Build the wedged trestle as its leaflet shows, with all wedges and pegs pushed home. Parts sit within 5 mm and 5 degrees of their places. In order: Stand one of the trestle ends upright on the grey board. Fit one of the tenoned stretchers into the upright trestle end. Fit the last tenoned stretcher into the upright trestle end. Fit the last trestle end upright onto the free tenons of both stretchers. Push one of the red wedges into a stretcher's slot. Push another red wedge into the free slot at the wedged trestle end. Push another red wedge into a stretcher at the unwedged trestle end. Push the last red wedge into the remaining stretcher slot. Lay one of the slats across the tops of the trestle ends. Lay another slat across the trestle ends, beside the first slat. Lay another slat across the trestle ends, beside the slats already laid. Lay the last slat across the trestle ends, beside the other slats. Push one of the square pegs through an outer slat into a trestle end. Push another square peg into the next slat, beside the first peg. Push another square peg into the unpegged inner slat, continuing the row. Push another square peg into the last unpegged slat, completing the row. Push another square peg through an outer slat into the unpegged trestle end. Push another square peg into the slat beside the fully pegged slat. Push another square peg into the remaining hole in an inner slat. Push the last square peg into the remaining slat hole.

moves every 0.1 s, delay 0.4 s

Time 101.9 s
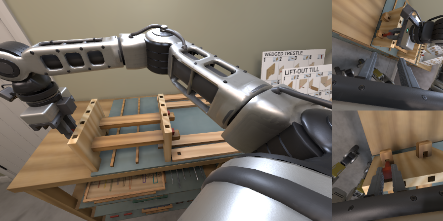C540 R427576310502600502484499599017e496522327 L403536277542572555575438523044e381527181

R501516500
R501511500
R501506500
hold
hold
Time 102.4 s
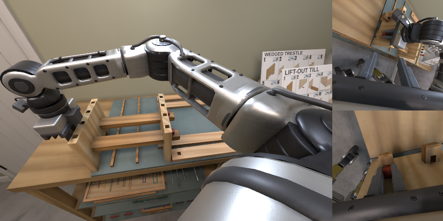C540 R427587310502600502484499599017e496527328 L403536277542572555575438523044e381527181

R501505500500500499511
hold
hold
hold
R499494501
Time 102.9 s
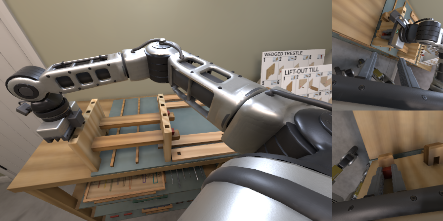C540 R427588310502600502485498599026e496528328 L403536277542572555575438523044e381527182

R498480500
R498465500e502480498
R499457499e502477497
R500455500e501477496
R500456500e501478495
R509463502e508481500
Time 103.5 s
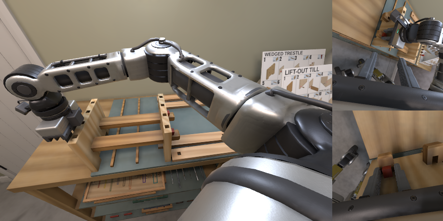C540 R427583310502600502484499599028e496524327 L403536277542572555575438523044e381527181

R524472506499500501500
R539483510499500501500
R549494513
R552501514500500500500
R553505514e553504517
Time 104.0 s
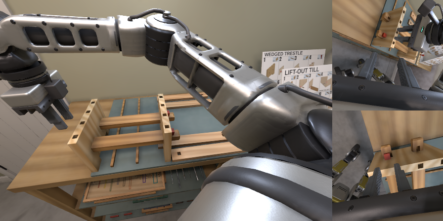C540 R430561310502600502484498599028e501513328 L403536277543572555575438523044e381527182

R554508514499500500500e555506513
R553509514e555508509
R553509514499500500500
R553509514500500500500
R553509514500500500500
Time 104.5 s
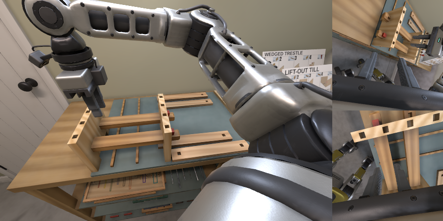C540 R456559318500600502484498599028e528515338 L403536277543572555575438523044e381527182

R553510513
R553510513499500500500
R552509514
R552509514500500501500
R552510514
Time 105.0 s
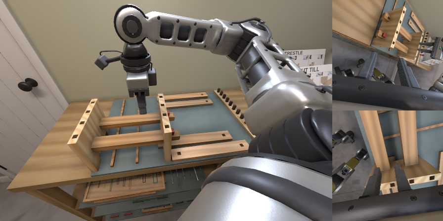C540 R482563325499600501484499599028e553520338 L403536277543572555575438523044e381527181

R553510514
R552510514500500500500
R552511513
R552511513e531514459
R552511514500501500500e525515461
